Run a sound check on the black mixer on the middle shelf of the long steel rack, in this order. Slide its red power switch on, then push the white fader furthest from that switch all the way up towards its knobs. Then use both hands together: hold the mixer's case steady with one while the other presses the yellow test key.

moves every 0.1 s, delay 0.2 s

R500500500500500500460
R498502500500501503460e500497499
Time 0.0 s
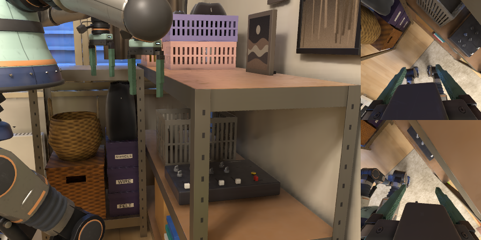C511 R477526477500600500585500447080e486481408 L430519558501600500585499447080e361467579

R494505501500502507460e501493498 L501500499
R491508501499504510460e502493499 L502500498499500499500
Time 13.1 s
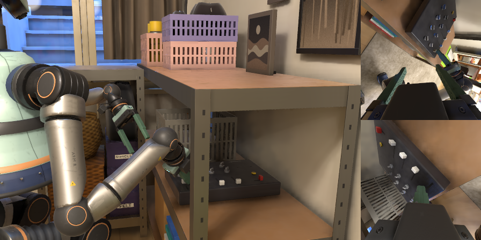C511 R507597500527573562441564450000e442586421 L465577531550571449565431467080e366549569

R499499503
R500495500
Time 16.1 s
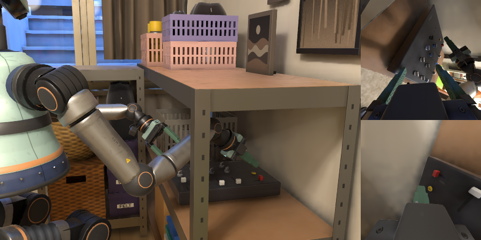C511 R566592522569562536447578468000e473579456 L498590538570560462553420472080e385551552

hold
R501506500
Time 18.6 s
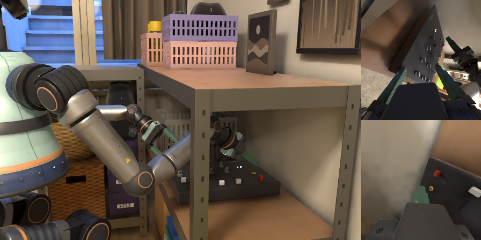C511 R564590521570562535447579467000e472580456 L497590538570560462553420472080e384551552

R457484485495507494540 L471482515e472499528
R456482484496507494540 L465485518
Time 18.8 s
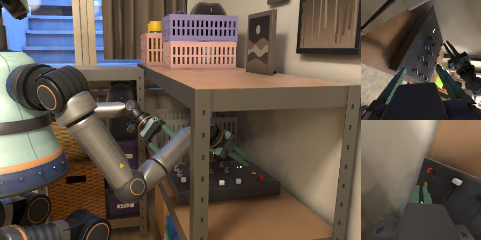C511 R556588518575559530449580468012e467583453 L495586539570560462553420472080e381551556

R459481484496507494540 L465489519
R463481485496506495540 L468493517
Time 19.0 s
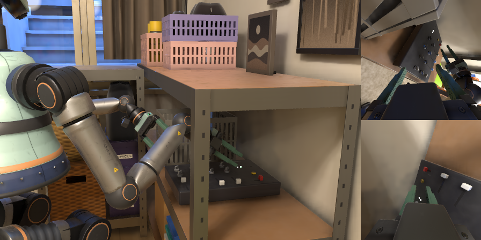C511 R546584515579557524451581467030e462586451 L489582542571560462553420472080e375551562

R467480487496506496532e490504500 L473495514499501501500
R472480488497505497500e495502502 L479497511
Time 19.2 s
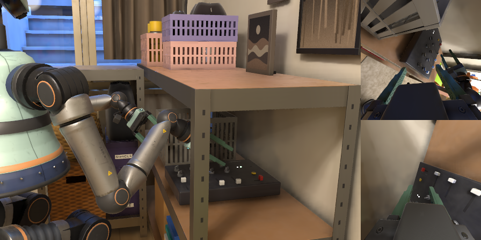C511 R538580511582554519454582467048e457588450 L481579546571560463553420472080e368552567

R478483489498504498500e497502504 L489499506
R482486491498504499500e498501505
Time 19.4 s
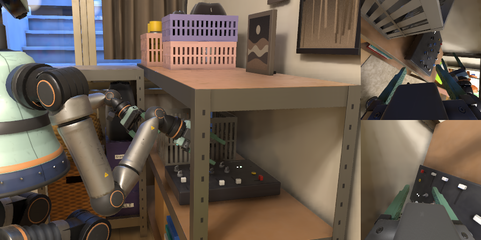C511 R530576508585552514455583467066e454589449 L475578550571560462553420472080e362552570

R489492495
hold
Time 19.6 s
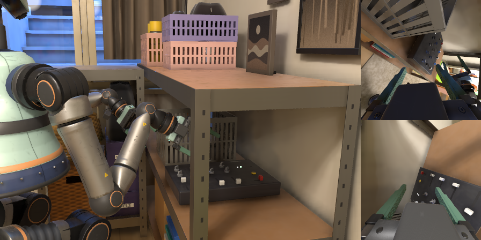C511 R525572506586550511455583467080e453589450 L472577551570560462553420472080e360553571

L500501500
hold
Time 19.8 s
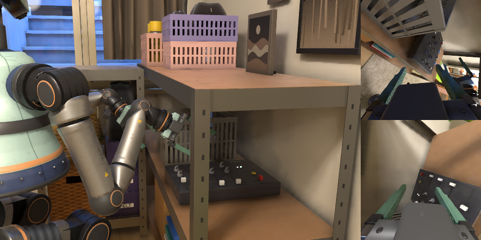C511 R523570504586550509455583467080e453589451 L472577551570560462553420472080e360552571

hold
hold
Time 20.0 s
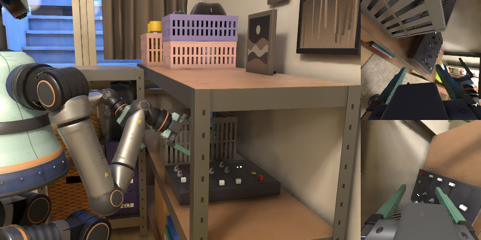C511 R522570504586550508455583467080e453589451 L472577551570560462553420472080e360552571

hold
hold
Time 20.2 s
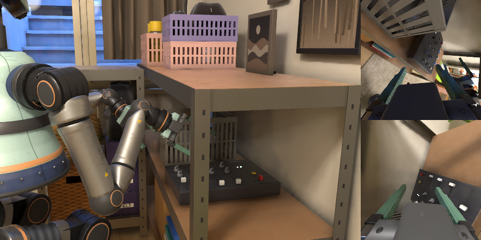C511 R523570504586550508455583467080e453589451 L472577551570560462553420472080e360552571

hold
hold
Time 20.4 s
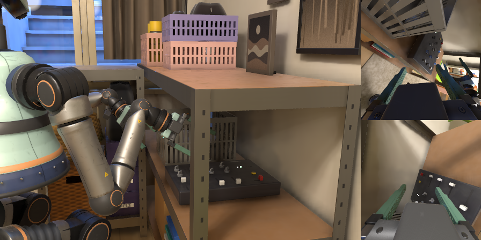C511 R523570504586550508455583467080e453589451 L472577551570560462553420472080e360552571

hold
hold
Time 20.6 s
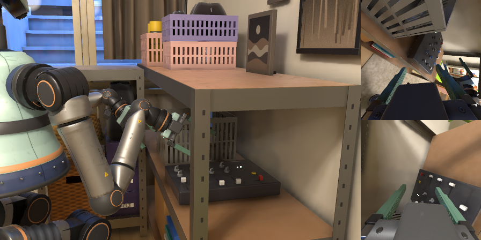C511 R523570504586550508455583467080e453589451 L472577551570560462553420472080e360552571

done
